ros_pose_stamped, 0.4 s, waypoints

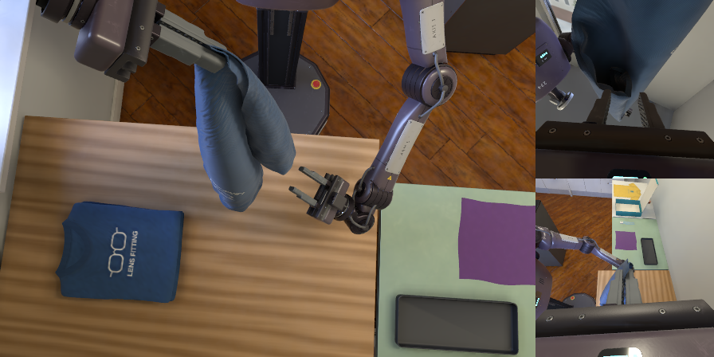R 462 -86 1680, 12 77 -63, 99 -1 17, 3. L 514 53 1167, -34 -76 55, 91 -41 -1, 40. Base. Camera 644 -22 2074, -14 0 -99, -5 100 1
right_pose: {position: {x: 0.4619, y: -0.0856, z: 1.6796}, orientation: {x: -0.617, y: -0.660, z: -0.355, w: 0.241}}
right_gripper: {position: 0.0026}
left_pose: {position: {x: 0.5144, y: 0.0529, z: 1.1667}, orientation: {x: 0.398, y: 0.260, z: -0.740, w: 0.476}}
left_gripper: {position: 0.0400}
base: {forward: 0.0000, left: 0.0000, turn_left: 0.000}

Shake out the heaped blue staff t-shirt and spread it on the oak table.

right_pose: {position: {x: 0.4616, y: -0.0840, z: 1.6800}, orientation: {x: -0.616, y: -0.661, z: -0.355, w: 0.240}}
right_gripper: {position: 0.0001}
left_pose: {position: {x: 0.5138, y: 0.0542, z: 1.1672}, orientation: {x: 0.398, y: 0.261, z: -0.739, w: 0.477}}
base: {forward: 0.0000, left: 0.0001, turn_left: 0.000}
